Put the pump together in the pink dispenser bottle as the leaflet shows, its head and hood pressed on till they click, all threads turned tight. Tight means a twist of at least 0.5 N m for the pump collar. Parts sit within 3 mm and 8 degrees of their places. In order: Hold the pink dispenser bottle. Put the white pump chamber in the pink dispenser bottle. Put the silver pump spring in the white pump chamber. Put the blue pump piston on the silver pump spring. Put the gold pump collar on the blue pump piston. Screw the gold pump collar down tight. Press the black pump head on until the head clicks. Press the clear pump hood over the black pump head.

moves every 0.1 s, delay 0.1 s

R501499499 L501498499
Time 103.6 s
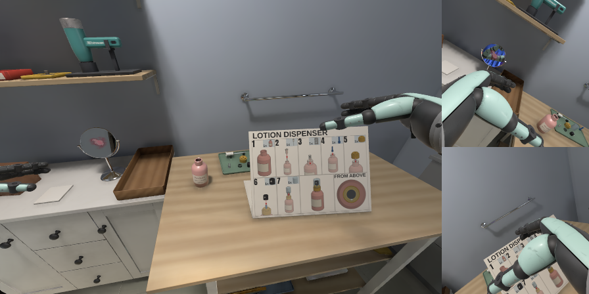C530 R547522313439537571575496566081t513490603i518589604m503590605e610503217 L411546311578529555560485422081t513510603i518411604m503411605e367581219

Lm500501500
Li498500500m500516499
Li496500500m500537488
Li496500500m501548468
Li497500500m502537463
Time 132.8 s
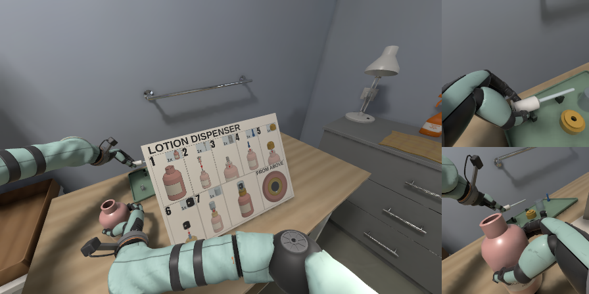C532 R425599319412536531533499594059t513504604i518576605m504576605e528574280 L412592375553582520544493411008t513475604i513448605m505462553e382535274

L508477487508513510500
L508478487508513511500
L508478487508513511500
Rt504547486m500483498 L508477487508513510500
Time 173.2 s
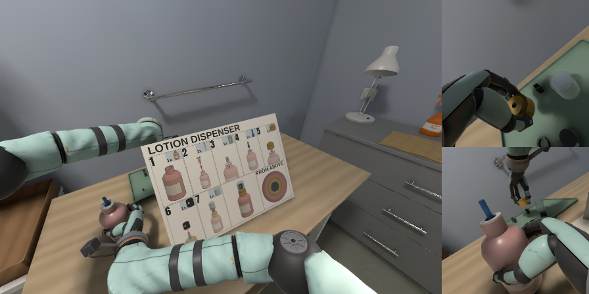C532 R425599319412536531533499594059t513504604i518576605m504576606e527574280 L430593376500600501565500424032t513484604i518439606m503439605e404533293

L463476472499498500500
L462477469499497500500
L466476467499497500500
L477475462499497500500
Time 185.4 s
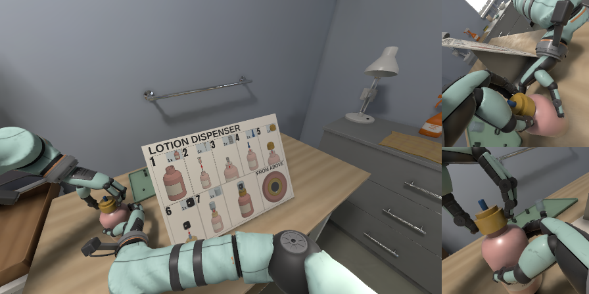C532 R425599319412536531533499594059t513504604i517576605m504576606e528574280 L424583320500600500403500476037t514486605i518436605m504437605e372530250

L501498499500469501500t500505500i500494500m500494500
L501498499500454500500t499506500
L501498498501449500500t499504500m500496500
L501498498501448500500
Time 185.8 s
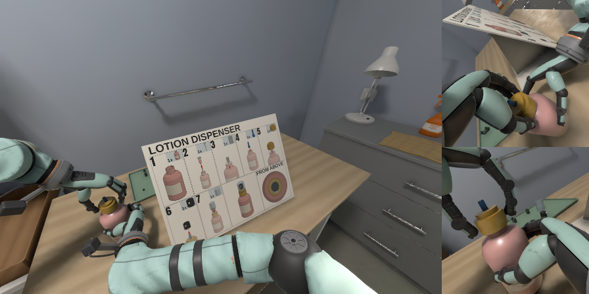C532 R425599319412536531533499594059t513504604i517576605m503576606e528574280 L424583320499600499429499429047t514491605i518431605m504431605e370529242

L502498498500448500500
L502497499501447500500
L501497500501445501500
L501497500501445501500t500497500i500502500m500502500
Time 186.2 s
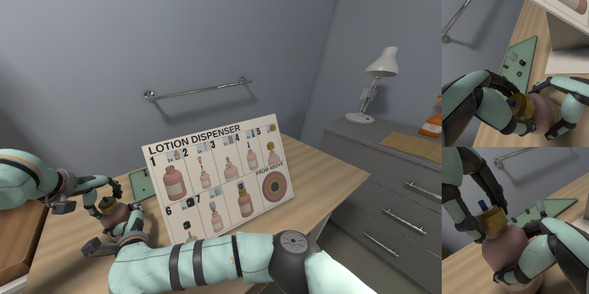C532 R425599320412536531533499594059t513504604i517576605m503576606e528574280 L424583320501600499501499400049t513491605i518430605m504430605e371529248

L501498500501446501500t500491500i500508500m500508500e516502549
L501498500501448502500t500498500i500503500m500503500
L501497500500465503500t500494500i500503500
L501497500500485502500t500497500i500503500m500503500
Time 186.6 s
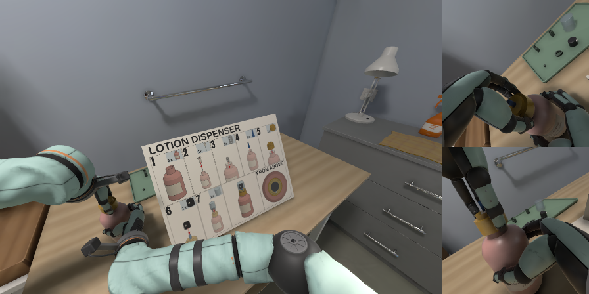C532 R425599319412536531533499594059t513504604i517576605m503576605e528574280 L424583320501600500571499429039t513487605i518435606m504435605e378529265

L501498498500497501500t500499500i500505500m500505500
L500498498500505501500t500501500i500505500
L500498499500521500500i500501500m500505500
L501499499499538500500t500493499i499503499m500500499
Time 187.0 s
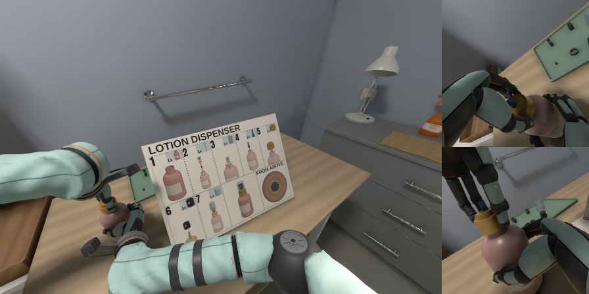C532 R425599319412536531533499594059t513504604i517576605m503576605e528574280 L424583320500600500570500429036t513487605i518438606m504438605e376530262

L501499498500547500500t500487498i499506499m500500499
L501498498501549500500t500483497i499509498m500501499
L501498499501549500500t500486497m500503499
L501498500500549499500t500486497i500510498m500505499
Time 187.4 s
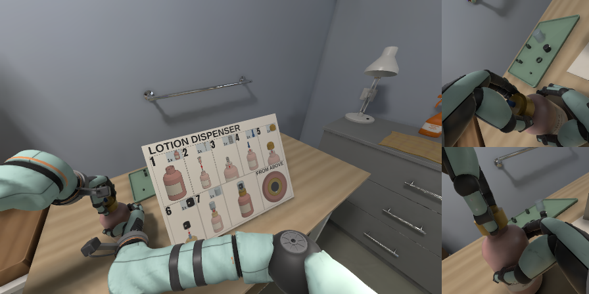C532 R425599320412536531533499594059t513504604i517576605m503576605e528574280 L424583320499600499509499400033t513484604i517438605m503438605e371529246

L500498500500549499500
L500498500501549499500
L500497500501549499500
L500497500500549499500
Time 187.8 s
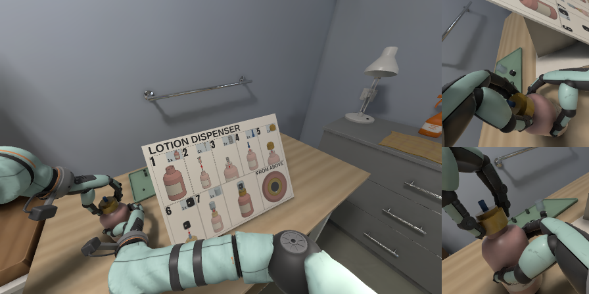C532 R425599320412536531533499594059t513504604i517576605m503576605e528574280 L424584320499600499440499420033t514484604i518438605m503439605e370529242

L501498500500549499500
L501498500500547499500
L501497500500531499500
Lt498486497
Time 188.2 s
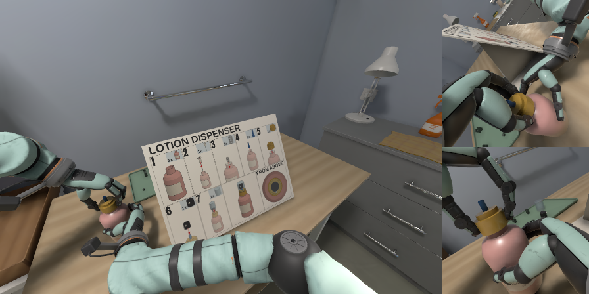C532 R425599320412536531533499594059t513504604i517576605m503576605e528574280 L424583320500600500403500477033t514484604i518438605m503439605e372531252

hold
hold
Lt498489498i500508498m501503499
Lt499496500i500503500m500501500
